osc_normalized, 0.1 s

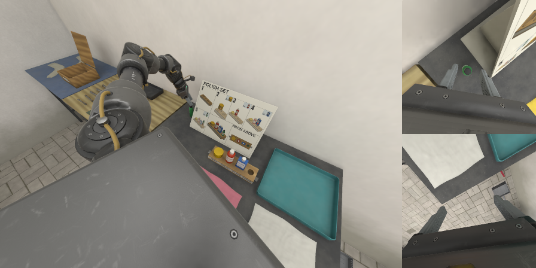R 383 -332 200, 0 0 -100, 100 0 0, 110. L 503 695 135, 33 -23 -91, -55 -83 0, 50. Base. Camera 96 60 709, 39 49 -78, 79 -62 0

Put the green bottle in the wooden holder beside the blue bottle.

[0.000, 0.000, 0.000, 0.000, 0.000, 0.000, -1.00, -0.002, 0.001, -0.083, 0.000, 0.000, 0.000, 0.09, 0.000, 0.000, 0.000]
